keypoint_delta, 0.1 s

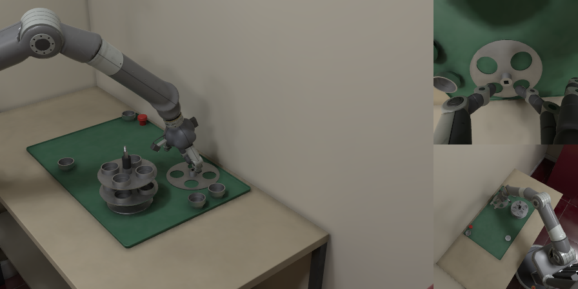R -78 942 1551, 28 94 20, -51 -3 86, 39, tips 0 -32 175, 30 123 158, 0 30 178, -30 123 159. Base. Camera 999, 0 49 87, 100 0 0

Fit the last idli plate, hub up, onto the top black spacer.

R499500499503500497499500505t500500500i500503497m500500500r500502498 B500500500
